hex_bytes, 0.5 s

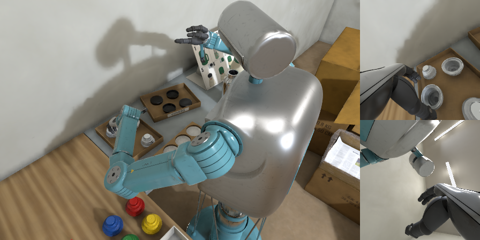R 10 417 856, -84 -21 -50, 51 -63 -58, 68, tips 15 5 125, 21 88 126, 4 88 125. L -274 848 781, 5 99 9, 87 0 -49, 83, tips 15 2 125, 21 -96 125, 4 -96 125. Base. Camera 1796, -1 70 72, 100 1 0

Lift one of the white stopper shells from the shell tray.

84E71C7B088891CC3C4B58008008008008008008008008007F67EBA0D800800800228800800800800800800800800800800800800
